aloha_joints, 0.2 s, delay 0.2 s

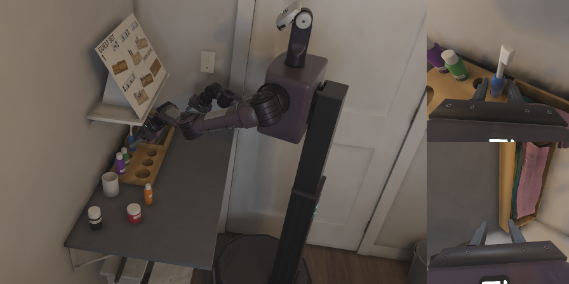R joints 2 2 -15 107 17 -75 67, 558 -149 118, 55 4 -83, 78 34 53, 45. L joints 61 9 -83 49 -35 -70 -45, 703 148 78, 60 51 -61, 65 -76 0, 41. Torso joints 836. Base. Camera -232 1370 1160, 32 -75 -57, -90 -44 7
[1.070, 0.156, -1.450, 0.850, -0.605, -1.215, -0.777, 0.37, 0.040, 0.027, -0.263, 1.867, 0.296, -1.310, 1.171, 0.41, 0.836, 0.000, 0.000, 0.000]

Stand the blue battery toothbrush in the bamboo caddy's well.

[1.060, 0.075, -1.385, 0.723, -0.600, -1.267, -0.774, 0.37, 0.039, 0.026, -0.262, 1.867, 0.295, -1.310, 1.171, 0.41, 0.836, 0.000, 0.000, 0.000]
